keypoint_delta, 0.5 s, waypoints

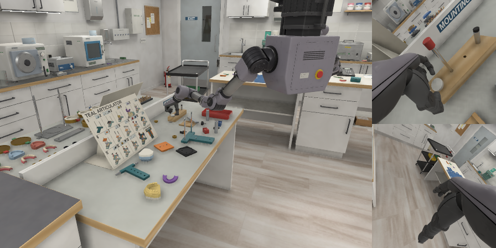R 889 231 1940, 0 100 0, -36 0 93, 96, tips 15 -12 123, 26 105 124, 5 106 125, -16 106 122, -40 102 103. L -98 605 1694, 0 100 0, 77 0 -63, 27, tips 16 -18 108, 23 -75 110, 5 -43 74, -11 -40 66, -27 -38 60. Base. Camera 650, 0 37 93, 100 0 0

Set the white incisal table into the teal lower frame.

R500500500 L499514499504499497497499503t500500500i500500500m500500499r500500500l500500500 B500500500
